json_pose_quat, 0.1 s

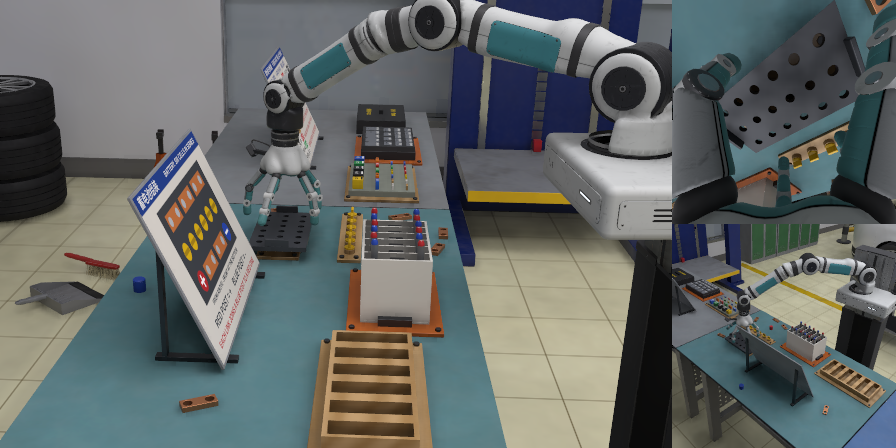R 624 -437 77, 0 0 -100, -100 8 0, 148, tips 0 -82 147, 112 -37 129, 48 66 147, -48 66 147, -113 -37 129. Base. Camera 587 1311 684, -4 -94 -34, -100 4 1
{"arm": {"position": [0.624, -0.437, 0.077], "rotation": [0.001, -0.677, 0.736, -0.001], "gripper": 0.148, "thumb": [0.000, -0.082, 0.147], "index": [0.112, -0.037, 0.129], "middle": [0.048, 0.066, 0.147], "ring": [-0.048, 0.066, 0.147], "little": [-0.113, -0.037, 0.129]}, "base": [0.000, 0.000, 0.000]}

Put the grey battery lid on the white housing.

{"arm": {"position": [0.624, -0.437, 0.050], "rotation": [0.001, -0.677, 0.736, 0.000], "thumb": [0.000, -0.083, 0.147], "ring": [-0.049, 0.066, 0.147], "little": [-0.112, -0.036, 0.130]}}
